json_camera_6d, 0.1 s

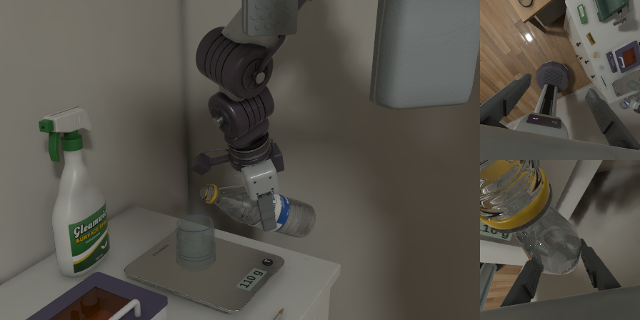R 39 88 932, 17 72 67, -27 -62 74, 59. L 28 -45 181, 0 93 37, -27 -35 90, 104. Camera 508, 0 -93 -37
{"right": {"position": [0.039, 0.088, 0.932], "rotation": [-0.948, 0.304, -0.093, -0.271, -0.619, 0.737], "gripper": 0.059}, "left": {"position": [0.028, -0.045, 0.181], "rotation": [-0.963, 0.096, -0.250, -0.268, -0.354, 0.896], "gripper": 0.104}}

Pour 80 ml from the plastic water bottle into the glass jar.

{"right": {"position": [0.039, 0.086, 0.931], "rotation": [-0.948, 0.306, -0.091, -0.271, -0.620, 0.736], "gripper": 0.051}, "left": {"position": [0.028, -0.045, 0.180], "rotation": [-0.964, 0.095, -0.250, -0.268, -0.355, 0.896], "gripper": 0.104}}
